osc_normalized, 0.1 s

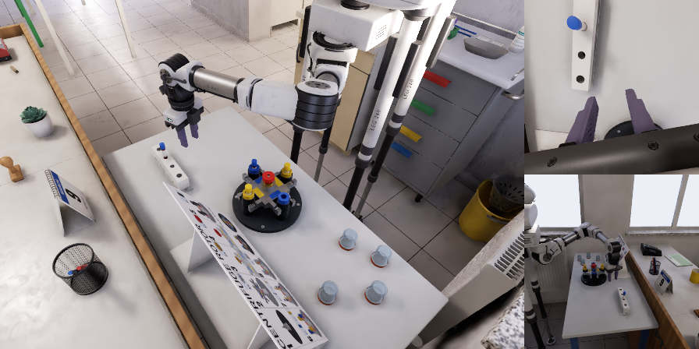R 651 -198 156, 0 0 -100, -98 -20 0, 38. Base. Camera 1035 432 774, -51 -44 -74, -68 74 2

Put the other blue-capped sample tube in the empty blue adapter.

[0.062, -0.122, -0.018, 0.000, 0.000, 0.000, 0.31, 0.000, 0.000, 0.000]
